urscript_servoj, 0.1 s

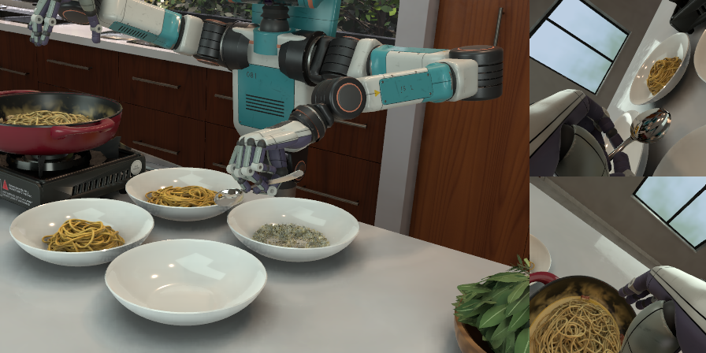R joints 113 37 -72 97 73 -103 65, 559 -130 307, 0 0 -100, 99 -17 0, 93, tips 15 -10 122, 21 103 119, 4 105 123, -13 105 119, -28 101 98. L joints 124 76 -122 107 79 -26 0, 594 331 117, 43 4 -90, -75 56 -34, 0, tips 18 -32 104, 20 -49 107, 6 -30 90, -9 -33 100, -18 -32 71. Torso joints 354. Camera 1413 921 490, -78 -53 -32, -58 81 5
servoj([1.9795, 0.6380, -1.2566, 1.7009, 1.2776, -1.8046, 1.1302]) # right
rq_move(0) # right
set_thumb([0.015, -0.010, 0.122]) # right
set_index([0.021, 0.103, 0.119]) # right
set_middle([0.004, 0.105, 0.123]) # right
set_ring([-0.013, 0.105, 0.119]) # right
set_little([-0.028, 0.101, 0.098]) # right
servoj([2.1649, 1.3251, -2.1348, 1.8762, 1.3806, -0.4598, 0.0025]) # left
rq_move(255) # left
set_thumb([0.018, -0.032, 0.104]) # left
set_index([0.020, -0.049, 0.107]) # left
set_middle([0.006, -0.030, 0.090]) # left
set_ring([-0.009, -0.033, 0.100]) # left
set_little([-0.018, -0.032, 0.071]) # left
set_torso([0.354])

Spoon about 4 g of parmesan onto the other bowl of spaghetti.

servoj([2.1404, 1.4126, -2.1105, 1.7997, 1.6869, -0.4756, -0.3148]) # left
set_thumb([0.017, -0.033, 0.104]) # left
set_index([0.021, -0.046, 0.106]) # left
set_middle([0.005, -0.034, 0.097]) # left
set_ring([-0.008, -0.029, 0.095]) # left
